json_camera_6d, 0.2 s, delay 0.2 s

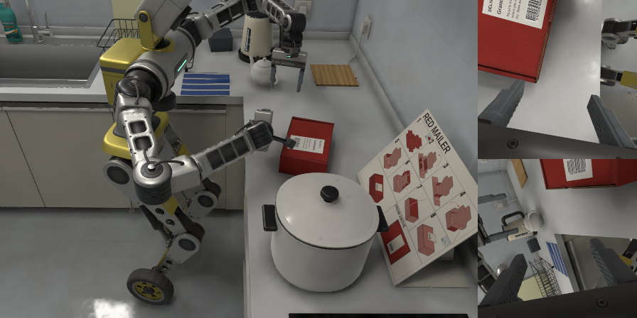R 79 -99 1231, 15 -20 97, -11 97 21, 80. L 159 -249 1388, -9 89 45, -97 -18 16, 80. Base. Camera 896, 2 -77 -64
{"right": {"position": [0.079, -0.099, 1.231], "rotation": [0.983, 0.135, -0.121, -0.107, 0.971, 0.214], "gripper": 0.080}, "left": {"position": [0.159, -0.249, 1.388], "rotation": [-0.226, 0.419, -0.879, -0.970, -0.177, 0.165], "gripper": 0.080}, "base": [0.000, 0.000, 0.000]}

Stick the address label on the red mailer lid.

{"done": true}
